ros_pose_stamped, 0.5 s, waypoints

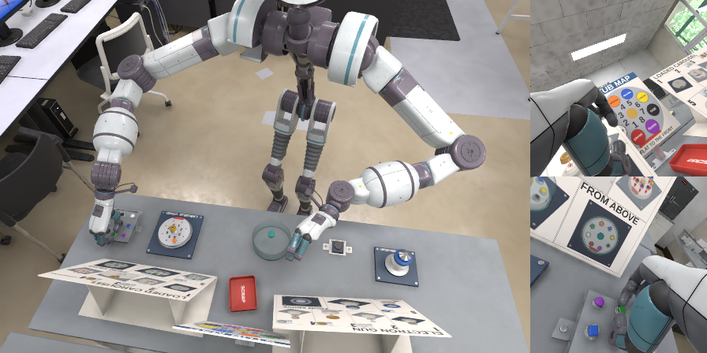R 829 -411 12, 6 0 -100, 100 8 6, 4, tips 24 40 132, 27 74 135, 9 54 92. L 701 249 174, 76 -13 -64, -63 12 -77, 14, tips 24 -34 133, 26 -83 136, 9 -54 93. Camera 1058 344 1104, -53 -26 -81, -42 91 -2
right_pose: {position: {x: 0.8286, y: -0.4109, z: 0.0125}, orientation: {x: 0.678, y: 0.735, z: 0.018, w: 0.023}}
right_gripper: {position: 0.0040}
right_thumb: {thumb_x: 0.0239, thumb_y: 0.0397, thumb_z: 0.1323}
right_index: {index_x: 0.0267, index_y: 0.0741, index_z: 0.1348}
right_middle: {middle_x: 0.0088, middle_y: 0.0541, middle_z: 0.0922}
left_pose: {position: {x: 0.7007, y: 0.2494, z: 0.1740}, orientation: {x: -0.581, y: 0.695, z: -0.323, w: 0.274}}
left_gripper: {position: 0.0144}
left_thumb: {thumb_x: 0.0242, thumb_y: -0.0337, thumb_z: 0.1331}
left_index: {index_x: 0.0256, index_y: -0.0825, index_z: 0.1355}
left_middle: {middle_x: 0.0088, middle_y: -0.0545, middle_z: 0.0932}

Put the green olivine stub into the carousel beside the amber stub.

right_pose: {position: {x: 0.8254, y: -0.4029, z: 0.0463}, orientation: {x: 0.672, y: 0.740, z: 0.017, w: 0.022}}
right_gripper: {position: 0.0000}
right_thumb: {thumb_x: 0.0258, thumb_y: 0.0517, thumb_z: 0.1273}
right_index: {index_x: 0.0295, index_y: 0.0601, index_z: 0.1286}
right_middle: {middle_x: 0.0088, middle_y: 0.0534, middle_z: 0.0844}
left_pose: {position: {x: 0.7013, y: 0.2493, z: 0.1740}, orientation: {x: -0.581, y: 0.695, z: -0.323, w: 0.274}}
left_gripper: {position: 0.0147}
left_thumb: {thumb_x: 0.0244, thumb_y: -0.0332, thumb_z: 0.1330}
left_index: {index_x: 0.0254, index_y: -0.0825, index_z: 0.1355}
left_middle: {middle_x: 0.0088, middle_y: -0.0545, middle_z: 0.0933}
